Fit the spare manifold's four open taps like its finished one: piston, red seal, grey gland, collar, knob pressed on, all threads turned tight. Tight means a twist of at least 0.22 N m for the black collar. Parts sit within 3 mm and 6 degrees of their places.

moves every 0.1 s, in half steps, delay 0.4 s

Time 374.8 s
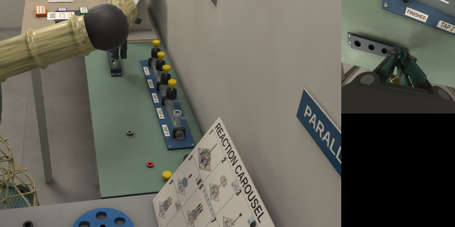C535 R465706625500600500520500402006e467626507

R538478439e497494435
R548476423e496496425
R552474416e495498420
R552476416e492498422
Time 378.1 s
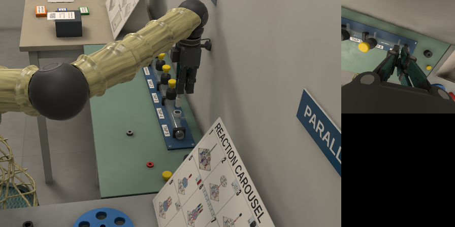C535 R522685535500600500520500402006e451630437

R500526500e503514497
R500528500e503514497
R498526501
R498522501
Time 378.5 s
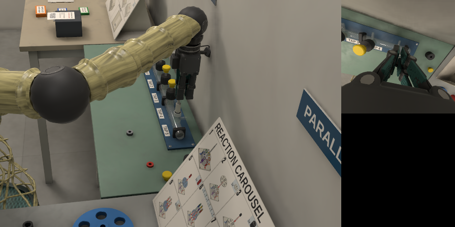C535 R522690535500600500520500402006e452633437

R500514500
R500506500
hold
hold
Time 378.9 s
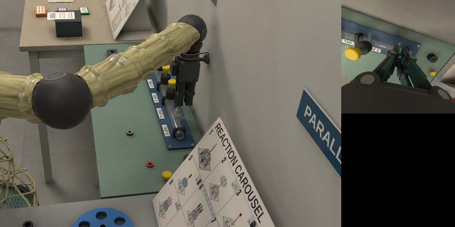C535 R522696535500600500520500402006e453635436

R500500500
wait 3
R500500502500500500530
hold
hold
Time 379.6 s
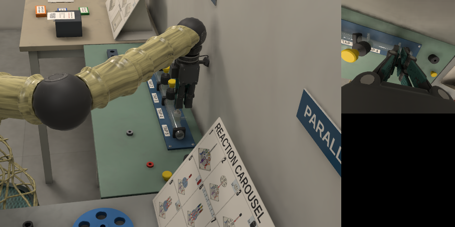C535 R522697535500600500520500402006e453636436

hold
R500494500
R500484500
R498470500
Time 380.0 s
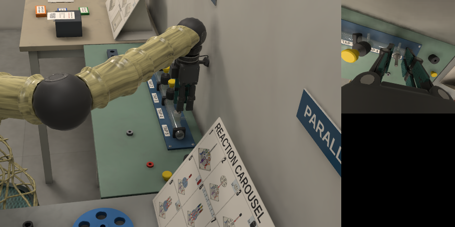C535 R522697535500600500520500402037e453636436

R495452495e491482496
R487448478e482482481
R473466452e468490455
R460488428e457502434
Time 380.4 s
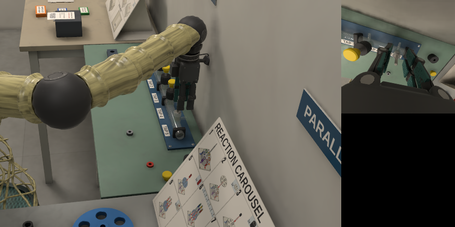C535 R522695535500600501520501402036e453635436

R453510414e449516422
R452526412e444524418
R453540414e443532420
R454548419e444534427
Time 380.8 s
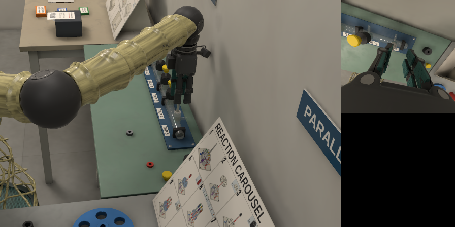C535 R519687529500600500520500402036e448631431

R457558424e446536433
R461566431e450536443
R468572445e458536453
R477568461e473534469
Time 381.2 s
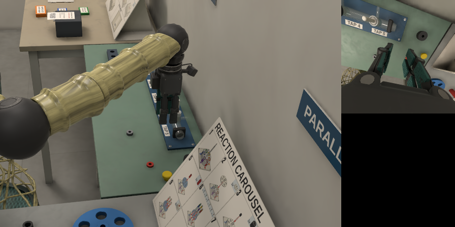C535 R508693508501600501520501402036e436636414

R488550481
R496532493
R498516500
R500506502
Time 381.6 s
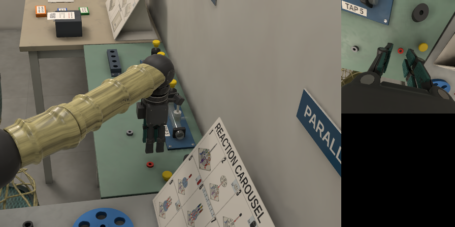C535 R500708494500600501520501402036e425645401

hold
hold
R502510500
R502522499
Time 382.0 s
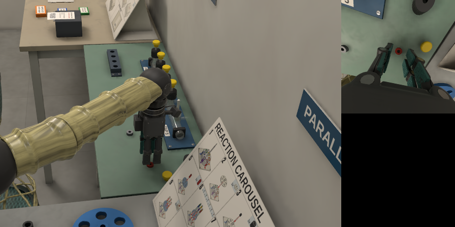C535 R499715492500600500520500402036e424648398

R500528500
R498528500
R500520502
R500510502
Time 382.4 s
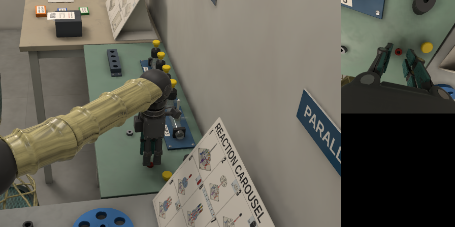C535 R499716492500600500520500402036e424648398

R500504502
Re500508498
hold
R500502500500500500475
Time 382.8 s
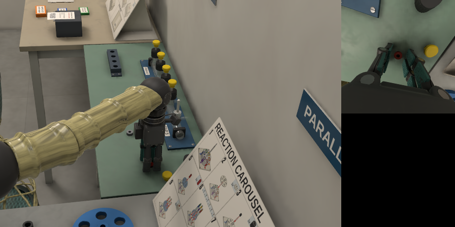C535 R499721492500600500520500402036e424650399

hold
hold
hold
hold
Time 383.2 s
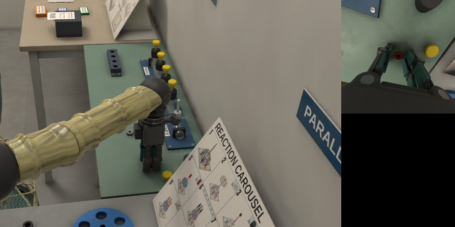C535 R499722492500600500520500402036e425650398

hold
R501488502
R504472509
R512450528
R521434548e533470535
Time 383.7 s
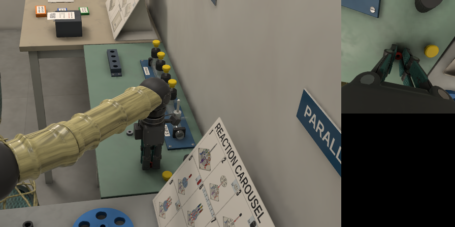C535 R499722492500600500520500402017e425651398

R527426564e544466548
R532428572e548460557
R535428576e550460564
R536432581e550464566
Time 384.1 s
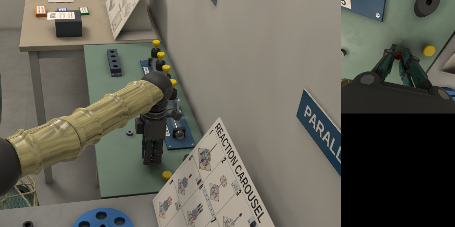C535 R501716494500600501520501402017e426648400

R536438581e549464570
R536442581e546466573
R534454578e542470572
R530468569e536480562
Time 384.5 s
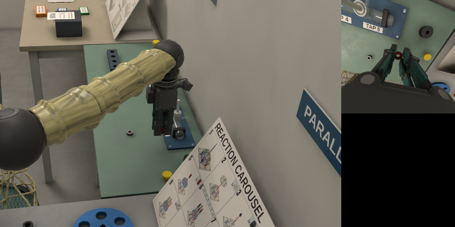C535 R507702507500600500520500402017e436639412

R522488546e525492541
R511508523
R504514509
R501510502
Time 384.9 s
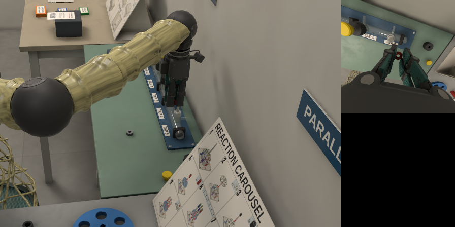C535 R515688527500600500520500402017e446632428

hold
R498502500
hold
hold
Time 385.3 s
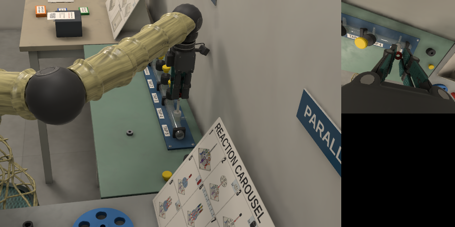C535 R519688534500600500520500402017e450631434

hold
R500506502
R500512502
R500512502
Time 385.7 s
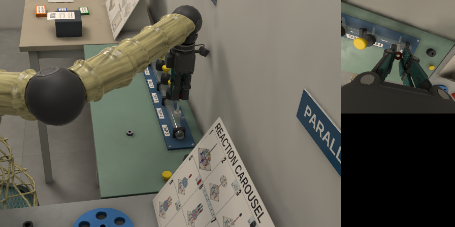C535 R519688534500600500520500402017e450631434

R498510500
R498508500
R500506500
hold
R500502502
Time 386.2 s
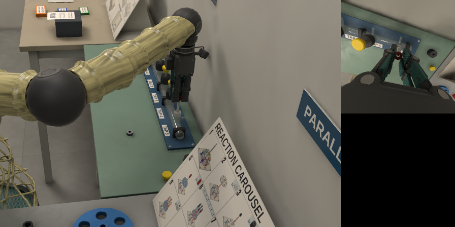C535 R519690534500600500520500402017e451632434

hold
R500500500
hold
hold
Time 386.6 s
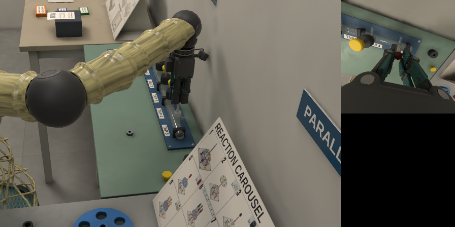C535 R519692534500600500520500402017e451632434

R500510502
R500522502e504514499
R500532500e505520497
R500536500e505518497
R498532500e503514497
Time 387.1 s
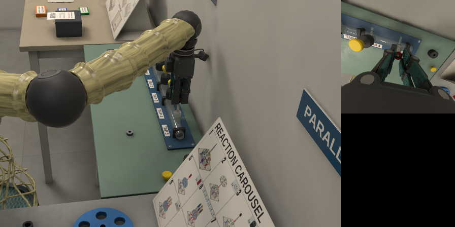C535 R519692534500600500520500402017e451632434

R498524501e502512499
R500516502
R500508502
hold
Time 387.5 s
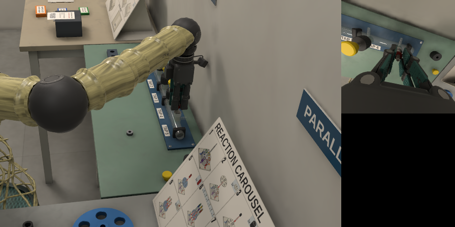C535 R519698534500600500520500402017e452636434

hold
R500502500
hold
R500502500500500500519
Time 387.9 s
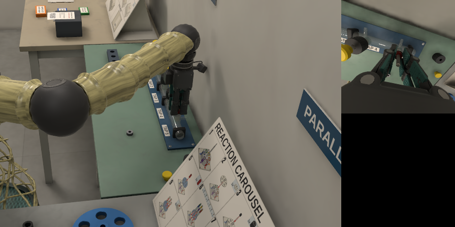C535 R519702534500600500520500402017e452638434

hold
hold
hold
hold
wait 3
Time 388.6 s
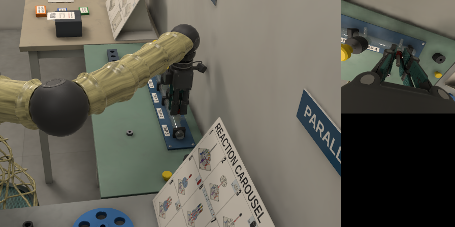C535 R518702534500600500520500402017e452638433

R498496501
R496494501
R488492499
R468492494
R447496489e480496471
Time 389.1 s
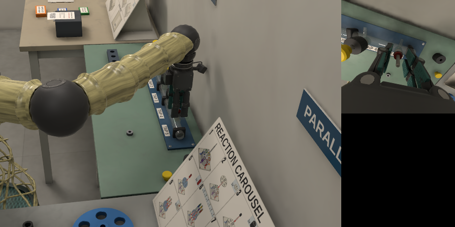C535 R518703534500600500520500402036e452638433

R425506486e473502458
R413516487e470504456
R411526486e471510458
R413532487e473512460
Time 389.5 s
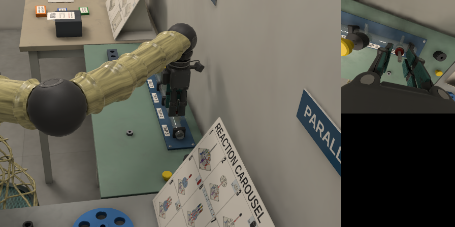C535 R515701533500600500520500402036e450636432

R419536486e476514465
R433536490e482514473
R456532493
R476524496
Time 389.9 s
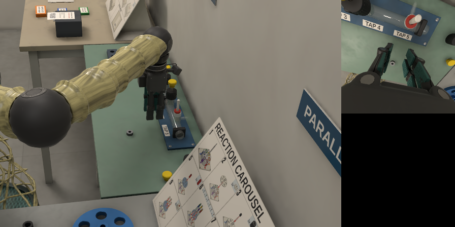C535 R497705530501600500520500402036e444637422

R490514500
R498506501
hold
hold
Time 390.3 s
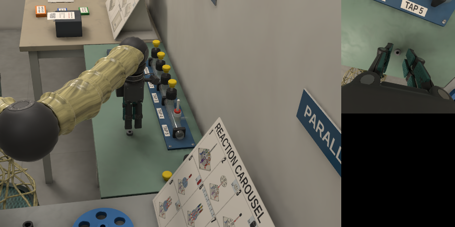C535 R483712528501600500520500402036e440640416

R500500500
hold
R500502500
R502510500
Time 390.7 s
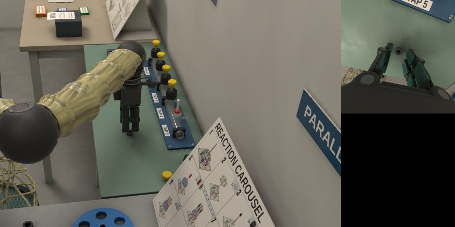C535 R482714528500600500520500402036e440641416

R502520500
R501526502
R500528502e506514501
R498520500e504518499
R500510500e502512499
R500504500
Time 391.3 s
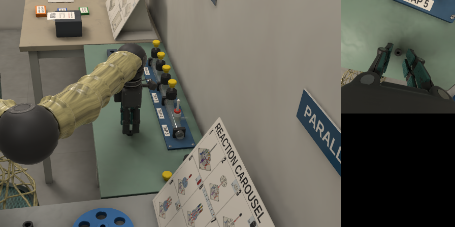C535 R482717528500600500520500402036e440641416

hold
hold
R500498500500500500475
R500500502
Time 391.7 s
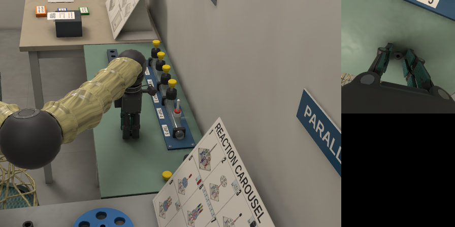C535 R482721528500600500520500402036e441644416

hold
hold
hold
hold
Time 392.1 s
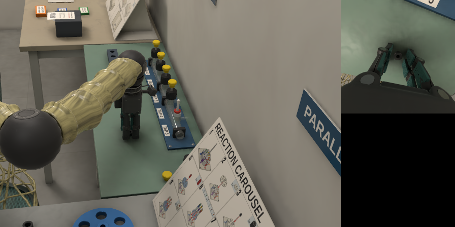C535 R482721528500600500520500402030e441644416

R500490500
R500474500
R504450501
R512430503e495472505
R532422506e501472513
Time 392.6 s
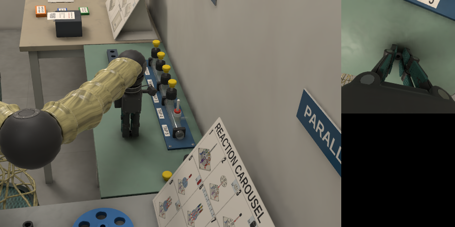C535 R482721528500600500520500402017e441644416

R553424509e509470523
R569432513e517472533
R577438515e522476538
R579446515e525480541
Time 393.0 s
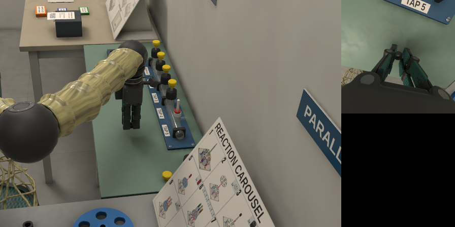C535 R483711528500600501520501402017e440640416

R583452514e526484544
R579460515e524486543
R571472513e523490541
R551488508e518496529
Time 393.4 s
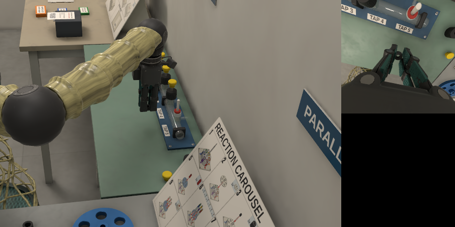C535 R497696530499600501520501402017e443634423

R530500505e512502517
R514508503
R504508501
R498506500
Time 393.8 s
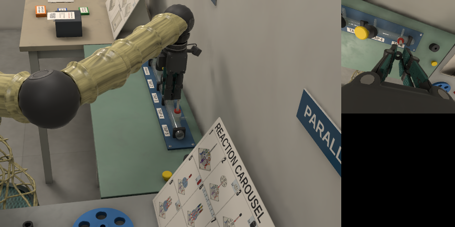C535 R514687533499600501520501402017e449631432

R498502501
hold
R500500502
hold
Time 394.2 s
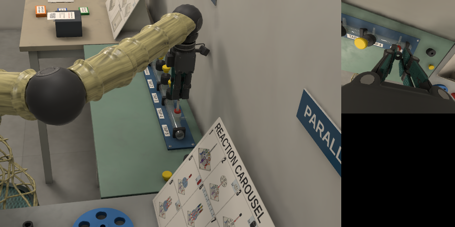C535 R519688534500600500520500402017e450631434

hold
R500506500
R500510500
R500512502
R500510502
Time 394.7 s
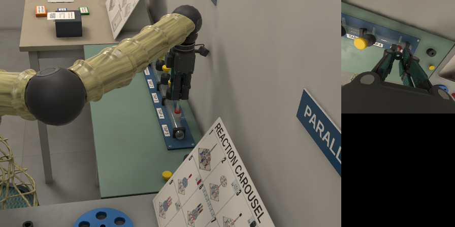C535 R518688534500600500520500402017e450631434

R500508502
R500506500
hold
hold
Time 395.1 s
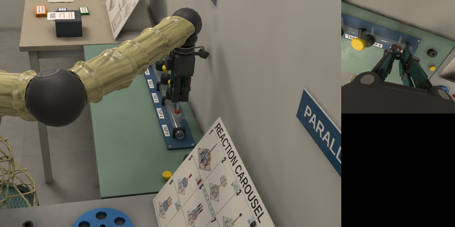C535 R519690534500600500520500402017e450632434

hold
R500510502
R500520502
R500526500e505518497
R500530500
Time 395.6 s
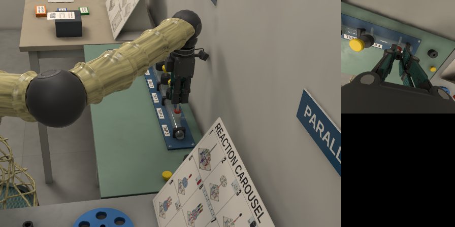C535 R519692534500600500520500402017e451632434

R500528500
R500522502
R498514501
hold
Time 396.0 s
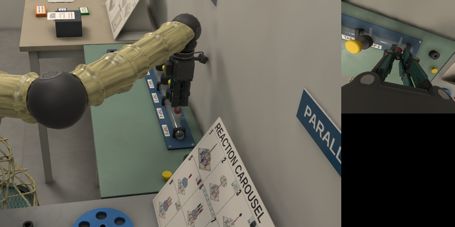C535 R519695534500600500520500402017e451634434

R500502500
hold
hold
R500502500500500500531
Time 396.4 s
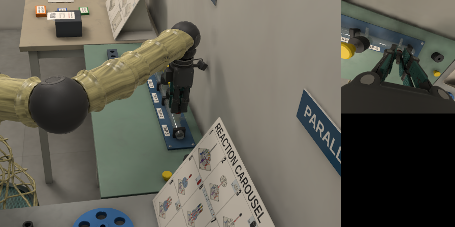C535 R519700534500600500520500402017e452636434

hold
hold
hold
R498492501
R500482502
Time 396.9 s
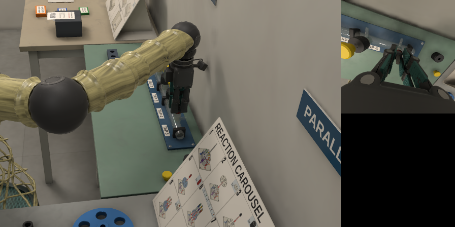C535 R519700534500600500520500402023e452636434

R500462500e496486501
R501438496e494480501
R503432486e489478495
R508446469e485484486
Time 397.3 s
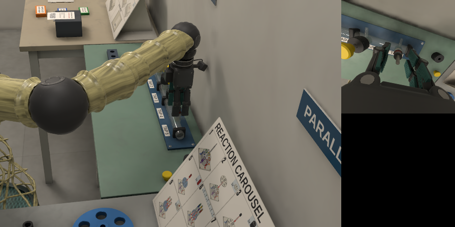C535 R519700534500600500520500402048e452636434

R510474449e480496472
R515502430e477512459
R518528418e476524453
R520546418e476530453
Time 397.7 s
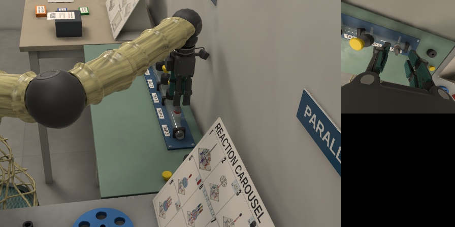C535 R519689533500600500520500402048e450632433

R519556422e477532457
R516562426e479534460
R515564432e482534465
R513564439e486532472
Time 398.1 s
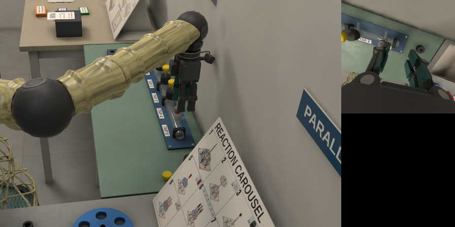C535 R522688518500600501520501402048e445634425

R509554457e489526479
R506536475
R502520490
R500510498
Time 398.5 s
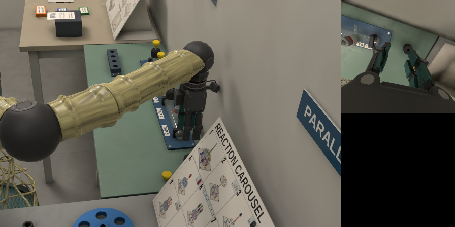C535 R526701502500600501520501402048e441641416

R500504500
hold
hold
hold
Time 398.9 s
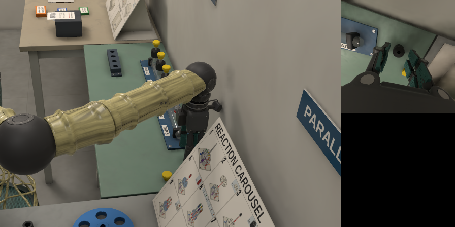C535 R528710495500600501520501402048e439645413

R500514500
R500528498
R500536500
R500536500e504520499
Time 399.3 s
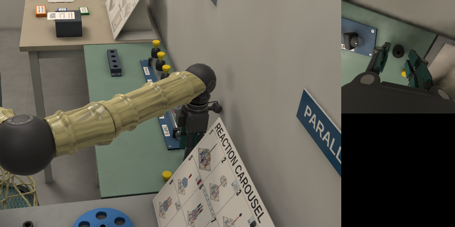C535 R528711494500600500520500402048e439646413

R500526502
R500514502
hold
hold
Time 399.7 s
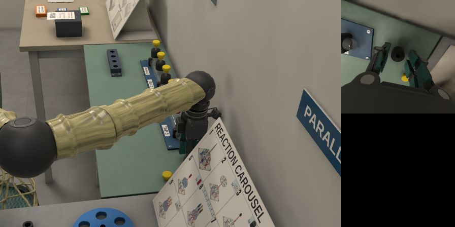C535 R528717494500600500520500402048e439647413

R500498500500500500478
R500500500
hold
hold
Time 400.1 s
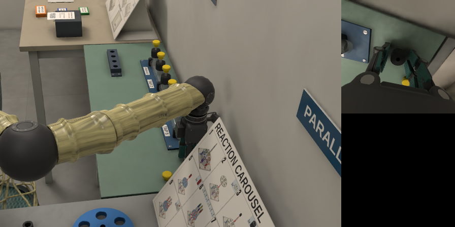C535 R528720494500600500520500402048e440649413

hold
hold
R500488502
R498472508
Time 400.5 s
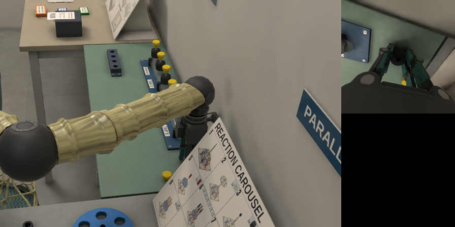C535 R528720494500600500520500402031e440649413

R494450525
R487436544e510474519
R485426560e514470526
R483428568e519466533
R482428574e520462538
